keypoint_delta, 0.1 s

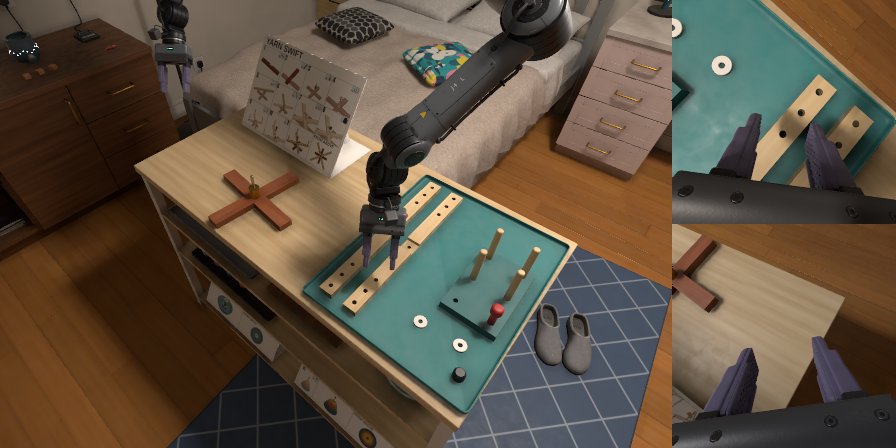R -481 639 1140, -3 79 -61, -100 0 5, 56. L 95 730 560, -4 89 -46, -99 4 16, 47. Base. Camera 825, 0 74 68, 100 0 0

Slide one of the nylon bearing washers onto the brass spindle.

R500500500 L538514471501491484502494492 B500500500
